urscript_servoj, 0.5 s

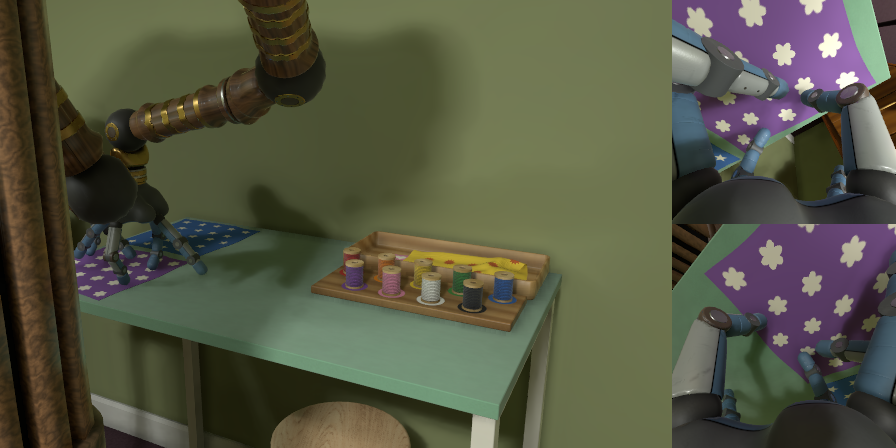R joints -16 62 -95 68 65 -75 80, 500 304 799, 0 0 -100, 99 14 0, 72, tips 0 -46 179, 145 0 157, 0 46 179, -146 0 157. L joints -35 28 88 104 -29 -103 -52, 508 494 800, 0 0 -100, -99 -13 0, 71, tips 0 45 179, 146 0 158, 0 -45 179, -146 0 158. Torso joints 439. Base. Camera -404 -599 1232, 86 43 -27, 45 -89 0
servoj([-0.2775, 1.0804, -1.6567, 1.1866, 1.1327, -1.3172, 1.4006]) # right
rq_move(161) # right
set_thumb([0.000, -0.046, 0.179]) # right
set_index([0.145, 0.000, 0.157]) # right
set_middle([0.000, 0.046, 0.179]) # right
set_ring([-0.146, 0.000, 0.157]) # right
servoj([-0.6192, 0.4967, 1.5338, 1.8179, -0.5087, -1.8045, -0.9110]) # left
rq_move(162) # left
set_thumb([0.000, 0.045, 0.179]) # left
set_index([0.146, 0.000, 0.158]) # left
set_middle([0.000, -0.045, 0.179]) # left
set_ring([-0.146, 0.000, 0.158]) # left
set_torso([0.439])
set_base([0.000, 0.000, 0.0000])

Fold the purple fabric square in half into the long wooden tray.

servoj([-0.2806, 1.0752, -1.6567, 1.1765, 1.1300, -1.3113, 1.3959]) # right
set_index([0.146, 0.000, 0.157]) # right
set_middle([0.000, 0.045, 0.179]) # right
set_ring([-0.147, 0.000, 0.157]) # right
servoj([-0.6243, 0.4938, 1.5416, 1.8163, -0.4987, -1.7969, -0.9099]) # left
set_thumb([0.000, 0.046, 0.179]) # left
set_index([0.146, 0.000, 0.157]) # left
set_ring([-0.146, 0.000, 0.157]) # left
set_base([0.000, 0.000, 0.0001])
